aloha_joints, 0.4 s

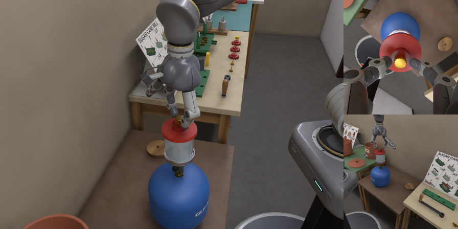R joints 13 4 -1 115 -20 72 35, 477 -103 420, 0 0 -100, 36 -93 0, 33, tips 0 -29 176, 30 124 157, 0 27 178, -30 125 157. Torso joints 702. Base. Camera 569 497 865, -10 -80 -59, -99 12 -1
[0.227, 0.068, -0.015, 2.007, -0.348, 1.254, 0.613, 0.21, 0.000, -0.029, 0.176, 0.030, 0.124, 0.157, 0.000, 0.027, 0.178, -0.030, 0.125, 0.157, 0.702, 0.000, 0.000, 0.000]

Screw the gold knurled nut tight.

[0.251, 0.068, 0.011, 2.004, -0.349, 1.255, -0.167, 0.22, 0.000, -0.029, 0.176, 0.030, 0.125, 0.157, 0.000, 0.027, 0.178, -0.030, 0.125, 0.157, 0.702, 0.000, 0.000, 0.000]
